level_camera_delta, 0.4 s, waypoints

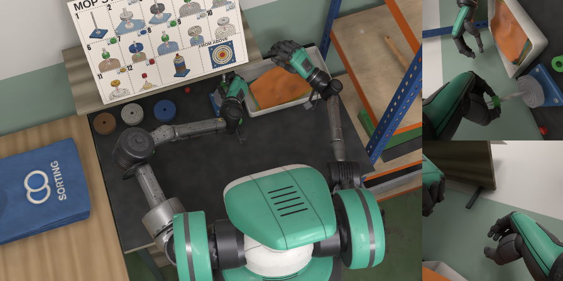R 146 1575 1011, -78 34 53, -24 -94 24, 20, tips 15 29 124, 21 64 125, 4 65 125, -12 64 122, -28 67 109. L -16 1582 909, -53 52 68, -79 1 -62, 11, tips 14 -29 124, 15 -63 125, 6 -45 62, -10 -41 71, -21 -39 64. Base. Camera 1709, -4 91 41, 100 4 0

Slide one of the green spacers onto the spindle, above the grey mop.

R500500500t500500500i500500500m500500500r500500500l500500500 L500514499500500500489t502487496i502513496m500500500r500500500l500500500 B500500500
